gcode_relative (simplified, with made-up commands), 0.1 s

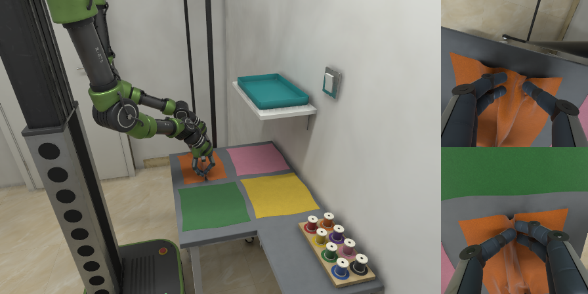R 395 30 36, 0 0 -100, -100 0 0, 0, tips 0 -6 142, 12 8 144, -12 9 145. L 404 235 31, 0 0 -100, 99 15 0, 23, tips 0 21 145, 12 -19 147, -12 -19 146. Base. Camera 263 -1042 777, 17 85 -50, 98 -21 -3

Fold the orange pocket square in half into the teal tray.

T2 G91 G1 X-0.4 Y0.0 Z1.2 A0.0 B0.0 C0.0 S25.8
